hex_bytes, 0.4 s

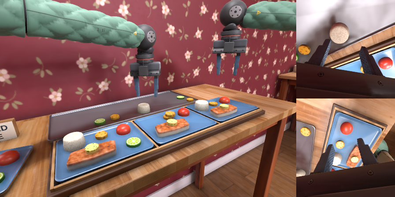R 310 104 627, 0 100 0, 88 0 -48, 49. L -13 170 597, 0 100 0, 98 0 -19, 62. Camera 1115, -1 31 95, 100 5 0

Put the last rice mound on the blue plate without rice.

7FE7FD8008008007FF8E784775681F7F07F37BA704
